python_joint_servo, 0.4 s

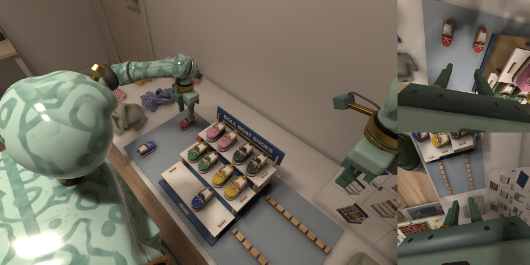R joints 149 45 -118 84 -104 127 -101, 504 -311 410, 0 0 -100, 100 0 0, 23. L joints 90 45 -72 98 131 -128 96, 518 239 184, -4 0 -100, -3 -100 0, 51. Torso joints 261. Base. Camera 145 -281 799, 42 50 -76, 75 -66 -2
right.servo_j([2.600, 0.794, -2.063, 1.473, -1.814, 2.210, -1.758])
right.gripper.move(0.023)
left.servo_j([1.566, 0.783, -1.257, 1.709, 2.291, -2.238, 1.668])
left.gripper.move(0.051)
torso.move(0.261)
base.move(0.000, 0.000, 0.000)

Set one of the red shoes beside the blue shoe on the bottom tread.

right.servo_j([2.595, 0.795, -2.063, 1.476, -1.814, 2.205, -1.755])
left.servo_j([1.345, 0.803, -1.106, 1.502, 1.998, -2.115, 1.296])
torso.move(0.262)
